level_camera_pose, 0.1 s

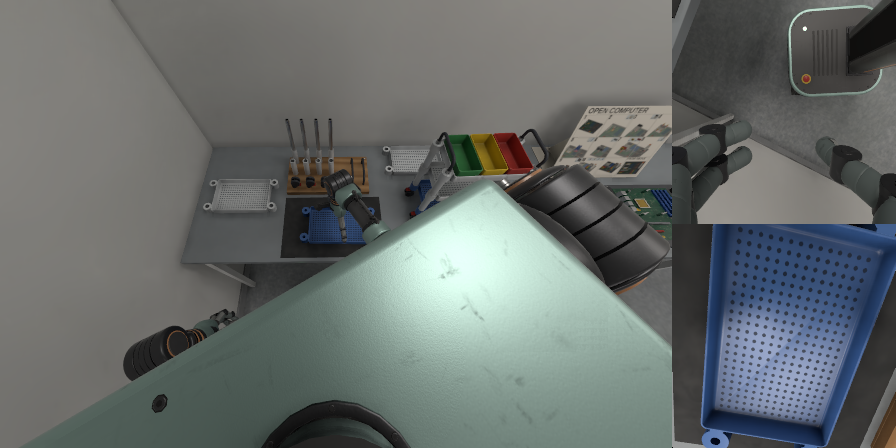R 8 791 391, 0 100 0, -24 1 97, 126, tips 0 -94 133, 12 93 134, -12 93 134. L -278 680 -14, 12 99 11, 42 5 -91, 50, tips 0 34 145, 12 -33 146, -12 -33 146. Base. Head -31 65. Camera 866, 0 91 42, 100 0 0
R502698348500600500476501597126t500500500i500500500m500500500 L430670247512599511542505409050t500500500i500500500m500500500 B500500500 E500500

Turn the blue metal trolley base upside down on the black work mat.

R502701348500600500497500600126
